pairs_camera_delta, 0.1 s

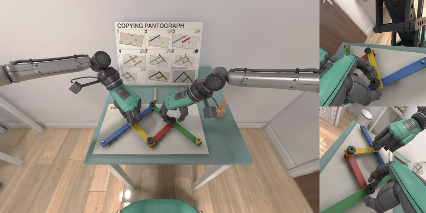R 53 49 501, 2 65 76, -99 -12 12, 30, tips 15 24 124, 24 69 125, 6 70 125, -10 40 66, -21 39 59. L -118 48 501, -1 65 76, -77 -49 41, 30, tips 15 -24 124, 23 -69 126, 6 -69 125, -10 -39 64, -22 -39 58. Base. Head 0 40. Camera 474, 0 -64 -77

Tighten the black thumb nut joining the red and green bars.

R: position x=+0 y=+0 z=+1 rotation rx=-0.5 ry=-15.7 rz=-17.9 grip=-1 thumb thumb_x=+0 thumb_y=+1 thumb_z=+0 index index_x=+0 index_y=+0 index_z=+0 middle middle_x=+0 middle_y=+0 middle_z=+0 ring ring_x=+0 ring_y=+0 ring_z=+0 little little_x=+0 little_y=+0 little_z=+1 | L: position x=+0 y=+1 z=+0 rotation rx=+0.5 ry=-15.9 rz=-18.7 grip=+1 thumb thumb_x=+0 thumb_y=+1 thumb_z=+0 index index_x=+0 index_y=+0 index_z=+0 middle middle_x=+0 middle_y=+0 middle_z=+0 ring ring_x=+0 ring_y=-1 ring_z=+1 little little_x=+1 little_y=+0 little_z=+2 | base forward=+0 left=+0 turn_left=+0.0
